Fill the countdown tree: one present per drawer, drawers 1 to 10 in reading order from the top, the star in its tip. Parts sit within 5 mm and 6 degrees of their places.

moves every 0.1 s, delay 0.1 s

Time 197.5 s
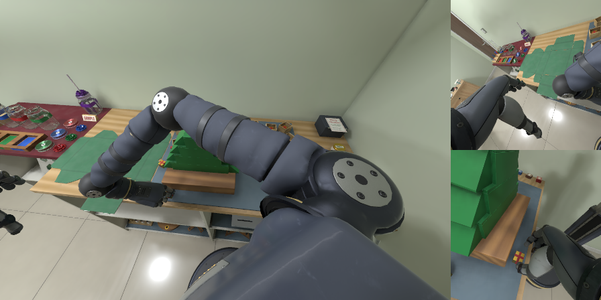C550 R441639313507594533598500480025t515519624i515574625m506544575r490540566l479539559e471551320 L397571277500600500566500425096t515512623i521394624m504394625r487393622l472396602e372532188 E458550

R500515502500501500500e504523504
R500509501e504514503
R501505501e504508503
Re502505502
hold
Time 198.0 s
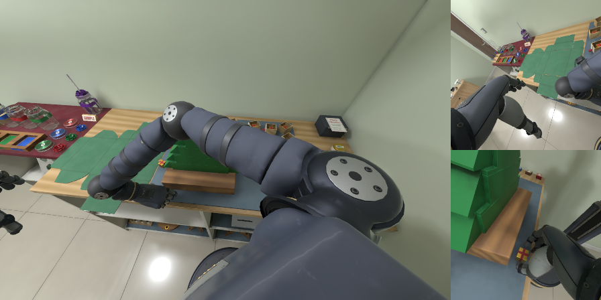C550 R441644314507594533598500479025t515519624i515574625m506544575r490540566l479539559e473559322 L397570277500600500566500425096t515512623i521394624m504394625r487393622l472396602e372531188 E458550

R500500500
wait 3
Rt500508500i500493500
Rt500511500i500489500
Rt500511500i500489500
Rt500501500i500499500
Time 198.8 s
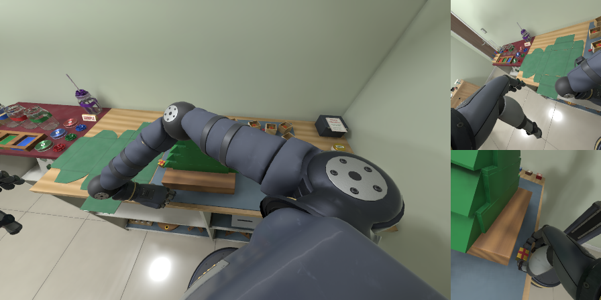C550 R441644314507594533598500480012t515528624i515566626m506544575r490540566l479539559e473559322 L397570277500600500566500425096t515512623i521394624m504394625r487393622l472396602e372531188 E458550

Rt501504499i501496499m500500498r500501498l500500498
Rt501505498i501494498m500500497r500500497
R500498500t501506498i501493498l501500497
R500494500t500506499m500500497r500500497
R501487497500503501500i500494499m500500497r500500497l501501498e507499508
R502478493499507503500m500500497r500500497l500500498e513502515
